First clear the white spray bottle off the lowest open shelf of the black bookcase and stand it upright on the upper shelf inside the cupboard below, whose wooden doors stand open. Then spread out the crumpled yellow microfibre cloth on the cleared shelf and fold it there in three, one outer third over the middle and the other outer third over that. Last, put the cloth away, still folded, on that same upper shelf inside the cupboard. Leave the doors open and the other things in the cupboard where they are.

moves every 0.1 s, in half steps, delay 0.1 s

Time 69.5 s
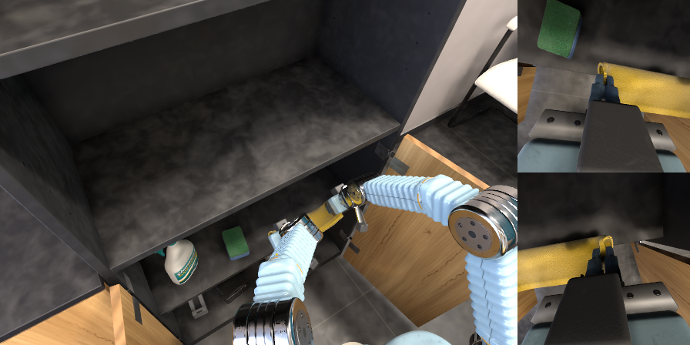C553 R556728389482594530586500552009e596620318 L512728362478590536586500552005e507630276

R449526581507498505500 L448528579507500505500
R457532565507498503500 L457534565e487566542
R471538544 L469538544e489558533
R481540525 L481540527502498502500e496546526
R491532512502500502500 L489532513
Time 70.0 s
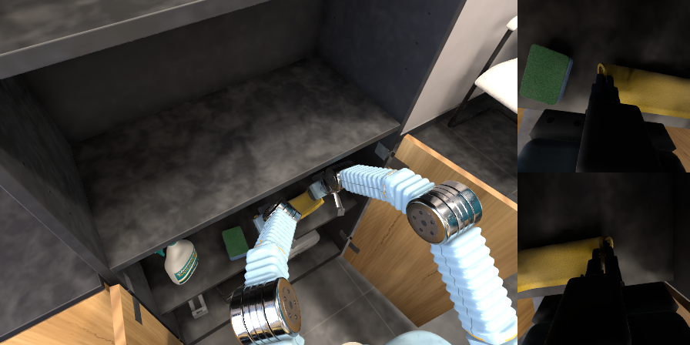C553 R546738407480592534585500552009e588635330 L501738380476589539585500552005e504646288

R494520508 L493520506
R497506503 L497508503
hold
R500496498
hold
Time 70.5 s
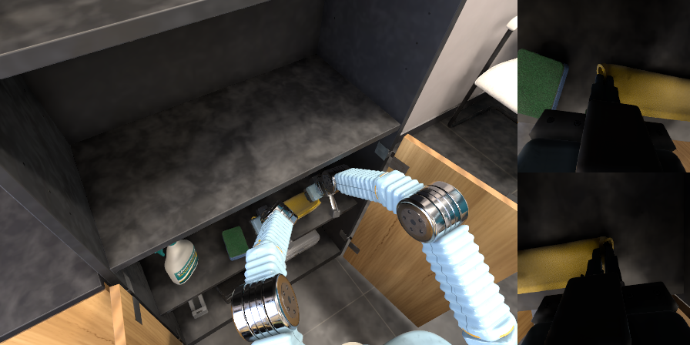C553 R544743409479592534585500552009e586639333 L500743382475588540585500552005e505650290

L500496498
hold
L500496498
hold
R498496500
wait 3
R502494500500500500526 L497496497500500500530
R504494501 L495494497
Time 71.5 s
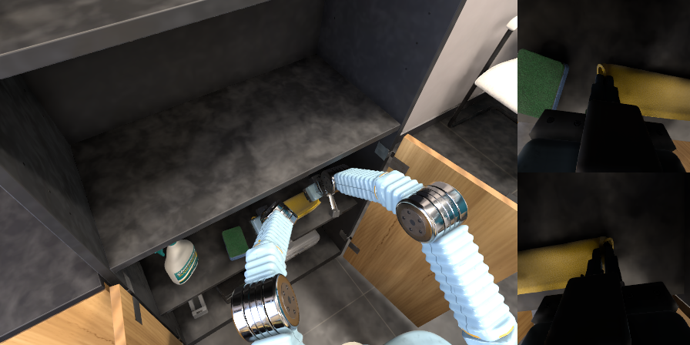C553 R544743409479592534585500552009e586640333 L500743382475588540585500552005e504650290

R507492503 L493492495
R509492502 L495492495
R507492503 L495494495
R506490501 L497490495
R510470491 L501470485
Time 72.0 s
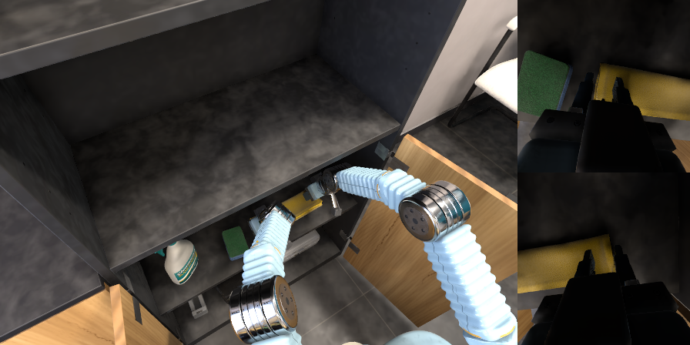C553 R546742410479592534585500552035e587639333 L498742381475588540585500552035e504649289

R518448480500500500525 L508448473502500500525
R527432457 L525432455
R535432437 L539432438500500500500
R545440418 L552440422
R548450407 L560450414
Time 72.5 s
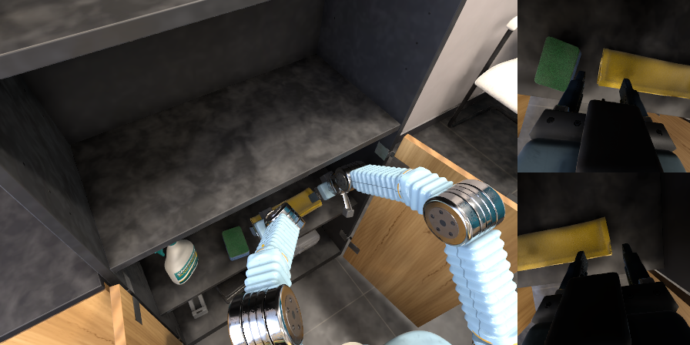C553 R552729401479591535585500552060e593627326 L504729371475588541585500552060e505637281

R547456401 L564456412e520438444
R544460406 L563460416
R534468426 L548470434
R525478449 L532478454
R512488473 L515488476
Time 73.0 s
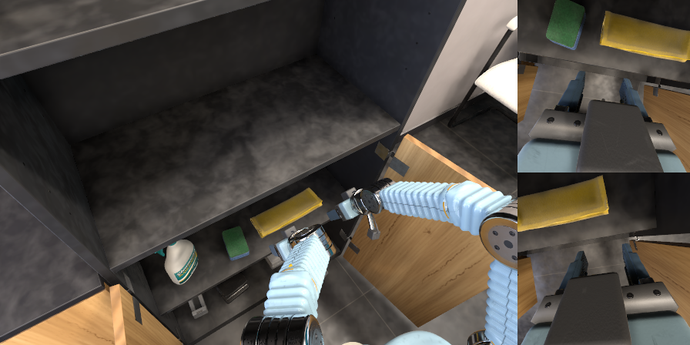C553 R563720379479591535585500552060e604612309 L518720352475588541585500552060e510621268

hold
L502498498
hold
hold
hold
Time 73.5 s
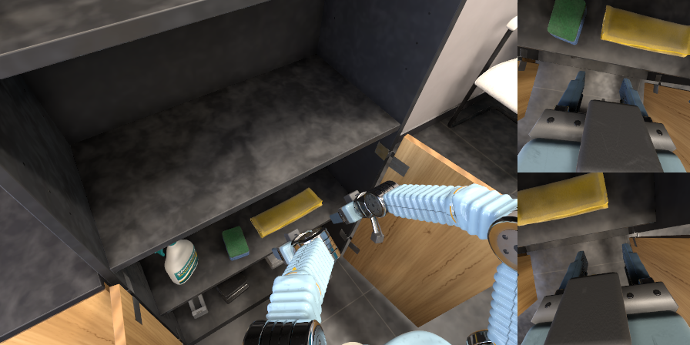C553 R564719377479592534585500552060e606610307 L519719350475588540585500552060e511619266

hold
hold
hold
hold
hold
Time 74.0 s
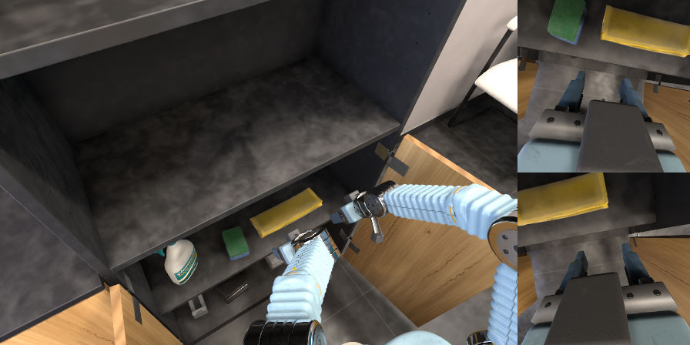C553 R564719377479592534585500552060e606610307 L519719350475588540585500552060e511619266

done
